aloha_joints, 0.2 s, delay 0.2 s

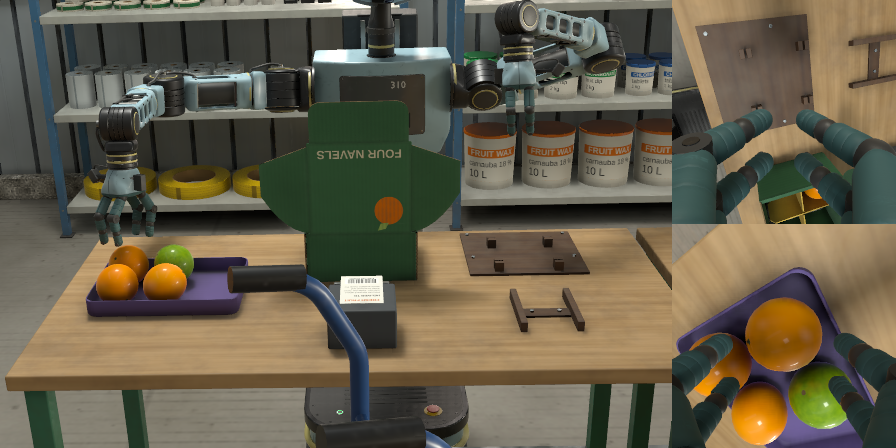R joints 104 75 -101 76 92 -84 -150, 506 -522 108, 16 -1 -99, -86 49 -14, 72, tips 19 -44 131, 19 43 131, -19 43 131, -19 -44 131. L joints 151 71 -115 125 -68 100 43, 376 275 271, 24 4 -97, 96 -15 23, 16, tips 19 16 131, 19 -16 131, -19 -16 131, -19 16 131. Torso joints 603. Base. Camera 2220 -48 792, -93 -3 -36, -2 100 -3
[2.630, 1.246, -2.002, 2.183, -1.192, 1.744, 0.756, 0.14, 0.019, 0.016, 0.131, 0.019, -0.016, 0.131, -0.019, -0.016, 0.131, -0.019, 0.016, 0.131, 1.808, 1.316, -1.758, 1.324, 1.612, -1.464, -2.620, 0.64, 0.019, -0.044, 0.131, 0.019, 0.043, 0.131, -0.019, 0.043, 0.131, -0.019, -0.044, 0.131, 0.603, 0.000, 0.000, 0.000]

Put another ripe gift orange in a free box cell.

[2.630, 1.245, -2.002, 2.183, -1.193, 1.743, 0.756, 0.15, 0.019, 0.016, 0.131, 0.019, -0.016, 0.131, -0.019, -0.016, 0.131, -0.019, 0.017, 0.131, 1.709, 1.356, -1.778, 1.371, 1.613, -1.276, -2.622, 0.66, 0.019, -0.045, 0.131, 0.019, 0.045, 0.131, -0.019, 0.045, 0.131, -0.019, -0.045, 0.131, 0.603, 0.000, 0.000, 0.000]
